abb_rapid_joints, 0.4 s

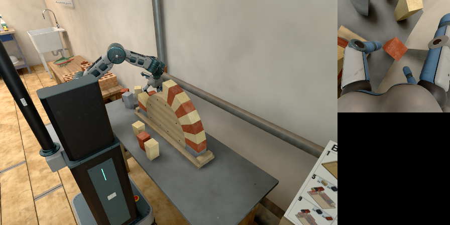R joints 43 70 50 76 -46 51 23, 180 -573 130, 46 -6 -88, -14 -99 0, 87, tips 0 -53 157, 124 0 138, 0 53 157, -124 0 138. Torso joints 595. Base. Camera -980 95 821, 69 -47 -56, -60 -80 -7
MoveAbsJ [42.6,69.6,49.9,76.4,-46.3,51.3,23.4], vmax, fine, tool0;
g_MoveTo 87.5;
Set_thumb [0.0,-53.5,157.0];
Set_index [123.9,0.0,138.2];
Set_middle [0.0,53.0,157.3];
Set_ring [-123.9,0.0,138.2];
Set_torso [595.0];
Set_base [0.0,0.0,0.0];

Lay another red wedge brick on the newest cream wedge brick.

MoveAbsJ [41.7,69.9,51.2,76.7,-45.2,49.7,22.3], vmax, fine, tool0;
g_MoveTo 87.8;
Set_thumb [0.0,-53.9,157.2];
Set_index [124.1,0.0,138.4];
Set_middle [0.0,53.3,157.4];
Set_ring [-124.1,0.0,138.4];
Set_base [-0.1,0.0,0.0];
